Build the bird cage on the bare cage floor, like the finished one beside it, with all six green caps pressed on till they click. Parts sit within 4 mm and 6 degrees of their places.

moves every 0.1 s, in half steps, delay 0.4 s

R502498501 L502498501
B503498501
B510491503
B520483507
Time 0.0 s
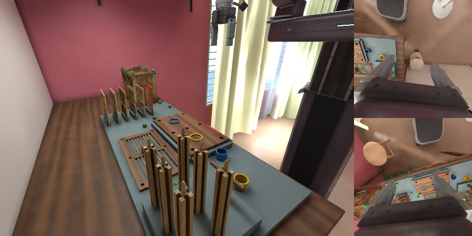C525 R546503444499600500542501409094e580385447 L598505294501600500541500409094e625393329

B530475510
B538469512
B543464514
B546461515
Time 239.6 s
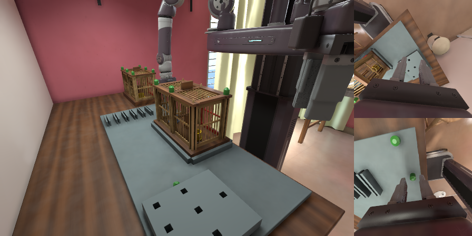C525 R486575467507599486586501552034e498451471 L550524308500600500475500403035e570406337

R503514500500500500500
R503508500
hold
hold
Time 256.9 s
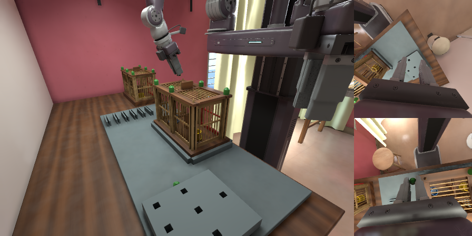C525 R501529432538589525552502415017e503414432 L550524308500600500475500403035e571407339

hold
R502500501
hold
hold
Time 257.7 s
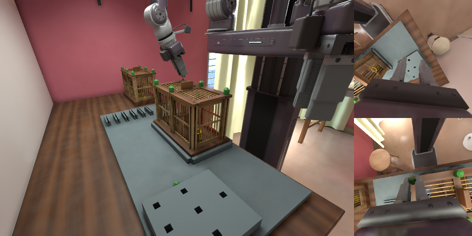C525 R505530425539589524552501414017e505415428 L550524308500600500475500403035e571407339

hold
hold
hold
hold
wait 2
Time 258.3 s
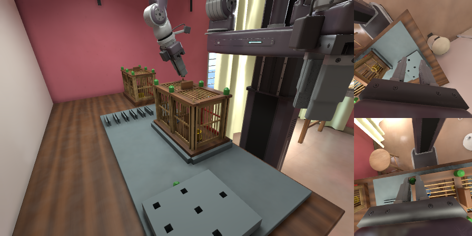C525 R505530426539589524552501414017e505415428 L550524308500600500475500403035e571407339

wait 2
R503502502
R502506504499500502500
R500508503
R502510501
R502512501
R502510501
R500506503
hold
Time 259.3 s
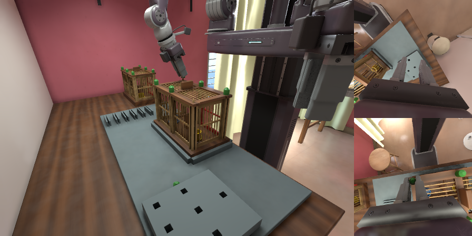C525 R505531426538589524552501414017e504416428 L550524308500600500475500403035e571407339

hold
hold
R502498501498500499510
R502498501498500499509
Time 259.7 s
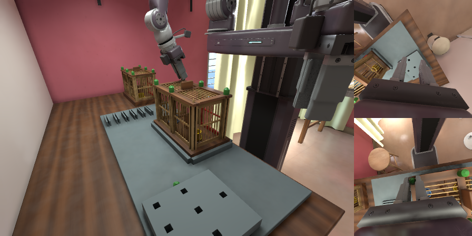C525 R505533426538589524552501414017e503418427 L550524308500600500475500403035e571407339

R502498501500500500500
hold
R502496501498500503500
R500490503497500508500
R502486504492500514500
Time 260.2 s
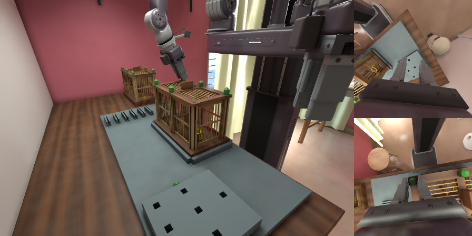C525 R505533426539589523552500414026e503418427 L550524308500600500475500403035e571407339

R502484501487500523500
R502486501486500524500
R502490501488500518500
R500496503493500512500
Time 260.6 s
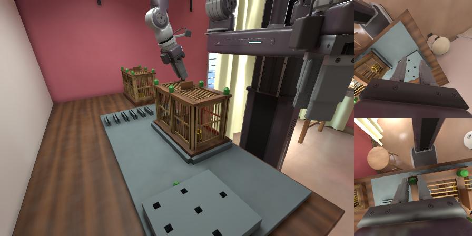C525 R505533426537590523552500414026e504416428 L550524308500600500475500403035e571407339

hold
hold
hold
R502498501500500500474
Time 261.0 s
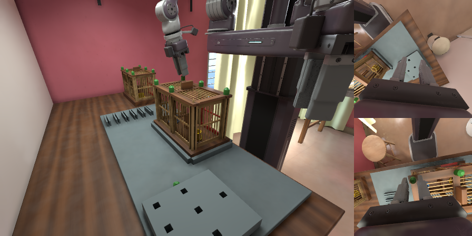C525 R505530426522597513552500414026e511409433 L551524308500600500475500403035e571407339

hold
hold
hold
R500502503
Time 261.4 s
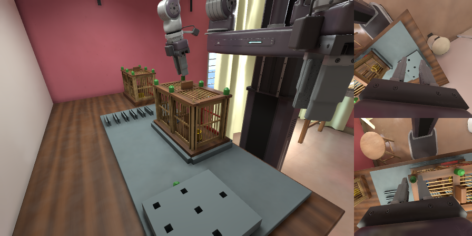C525 R504530426519597512552500414026e512408433 L550524308500600500475500403035e571407339

R500506503
R502506501
hold
hold
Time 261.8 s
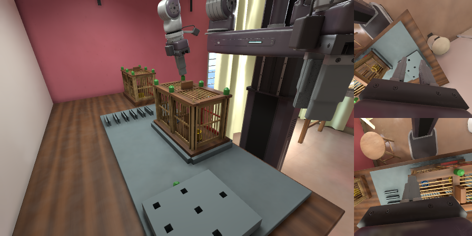C525 R505530426519597512552500414000e512408433 L550524308500600500475500403035e571407339

R502502504
hold
R502504504
R503508502
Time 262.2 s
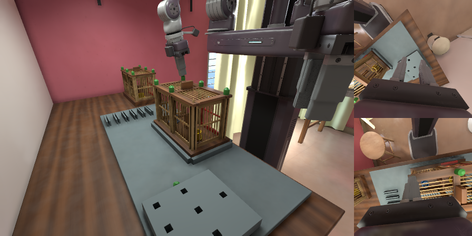C525 R504530425519597512552500414000e512409433 L551524308500600500475500403035e571407339

R505512504
R503514505
R503516505
R503518505
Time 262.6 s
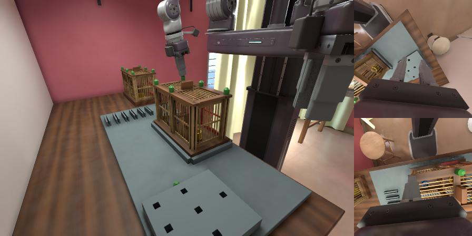C525 R504530426519597512552500414000e512409433 L550524308500600500475500403035e571407339

hold
hold
R502504504
R498488503 L498498503
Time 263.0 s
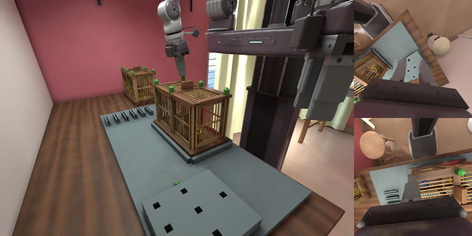C525 R504531425519597512552500414000e512409432 L551524308500600500475500403035e571407339

R489472507497498500500 L489502507500504500500
R482464514496492502534 L478512511500510500500
R464474533495482503500 L459534519500518500500
R445486551492476504500 L440554524500526500500
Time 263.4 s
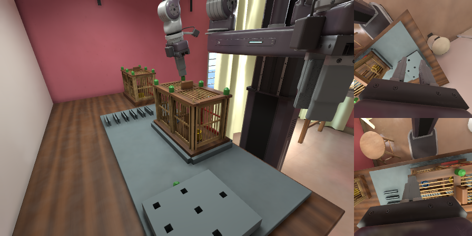C525 R504531426519597512552500414000e512409433 L551524308500600500475500403035e571407339

R430490559491470505500 L426568528499530502500
R425492563491468505500 L424570532499532502500
R423492564492466507500 L424570532499534502500
R426492564491466508500 L425570530500534503500
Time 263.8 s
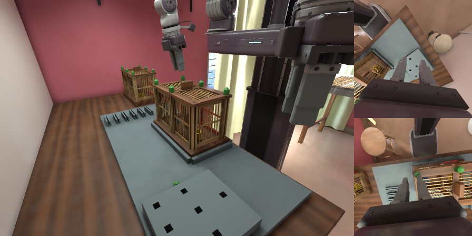C525 R500525429517598511557499418035e513405438 L545528310501600500468500405035e567410338

R428492565493466509500 L425572530500532503500
R426492564494466508500 L425572530499532502500
R426494564494466508500 L425570530499532502500
R425494563494466511500 L425570530500534503500
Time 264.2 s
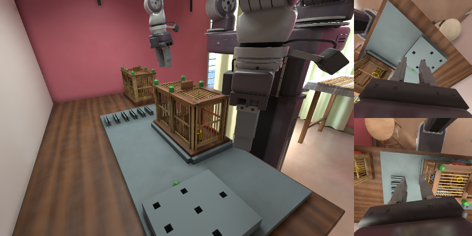C525 R483523442512599507575495434034e508405448 L529543316501600500447501415035e552423337

R430494559495470509500 L428568530500532503500
R439494554497472508500 L436564526500528503500
R456502539498480509500 L455550518500520503500
R477508520501490506500 L475534509500510503500
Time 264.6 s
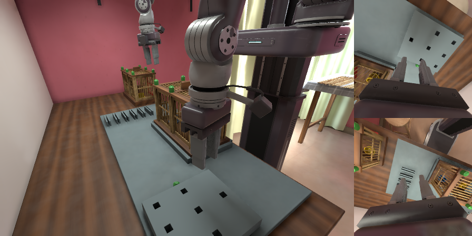C525 R467522456506600502589496455034e502406457 L513559322501600500428501431035e539440339

R492508507500496503500 L492520504500504503500
R499506502 L500510500
R503504500 L501504498499500502500
hold
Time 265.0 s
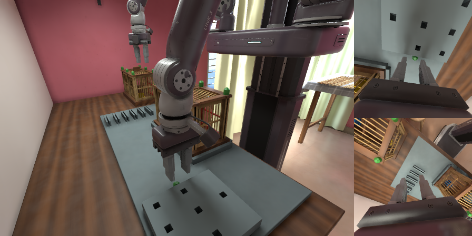C525 R454521467500600499597500474034e498409464 L499573328501600500415501447035e531455343

hold
hold
hold
hold
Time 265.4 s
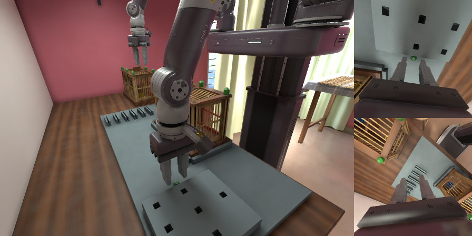C525 R452523468499600500597501476034e496411465 L498576328501600500414501449035e530459344

hold
R504498498 L504500498
hold
R504496498
hold
R503498500
hold
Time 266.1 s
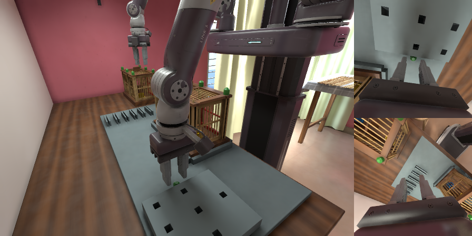C525 R452523468499600500597501476034e496411465 L498576328500600500414500449035e530459344

L502510501
L502520501
L502524501
L503522500
L503514500
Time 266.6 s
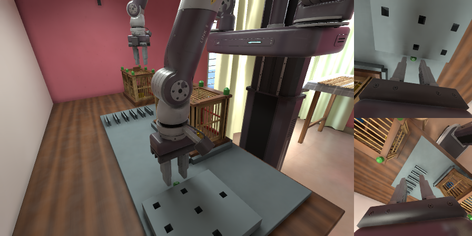C525 R453523468499600500597501476034e496411464 L498576328500600500414500449035e530459344

L503508500
hold
hold
L503498500500500500466
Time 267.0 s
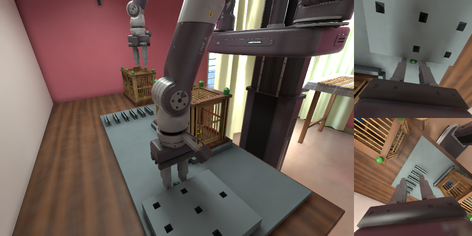C525 R452523468499600500597501476034e496411464 L498581328500600500414500449035e530464344

hold
hold
hold
hold
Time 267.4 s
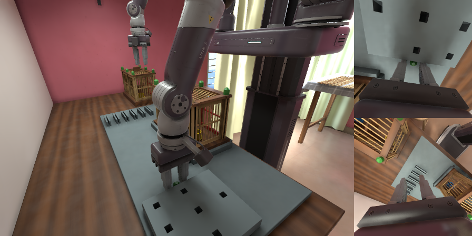C525 R452523468499600500597501476034e496411464 L498583328500600500414500449035e530465343

hold
L502484501
L503466502
L507442511
L511420522
L515408530
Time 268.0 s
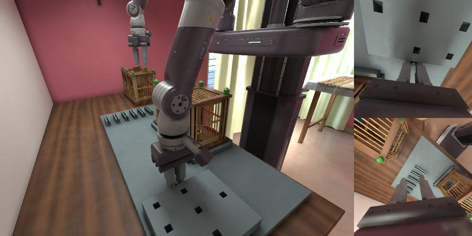C525 R452523468499600500597501476034e496411464 L498583328500600500414500449017e530465343

L517402534
L517402536
L517402536
L519404538
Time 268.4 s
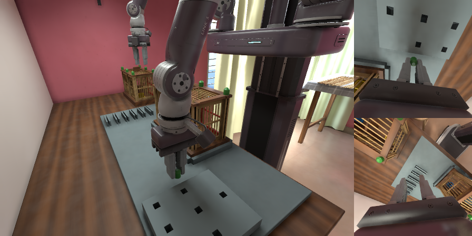C525 R452523468499600500597501476034e496411464 L499571330500600500414500448017e531453345

L519406541
L521414547
L526426557
L529452564
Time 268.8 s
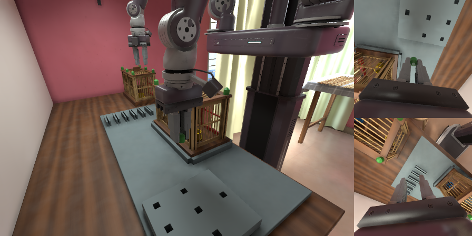C525 R452523468499600500597501476034e496411464 L502550338500600499414499448017e535432352

L529476566
L521498547
L513512526
L507514508
